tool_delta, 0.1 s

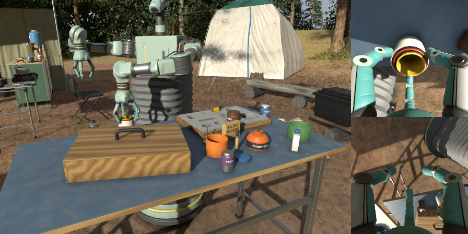R -547 223 1472, 0 100 0, 93 0 -37, 60, tips 0 -38 146, 33 19 147, -33 19 147. L -252 393 1163, 1 100 0, -61 0 -79, 71, tips 0 43 146, 37 -22 146, -38 -22 147. Base. Camera 462, -1 32 95, 100 2 0

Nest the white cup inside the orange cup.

R500500500500500500499t500500500i500500499m500500499 L500500481500500500485t500485497i481511495m519512495 B500500500
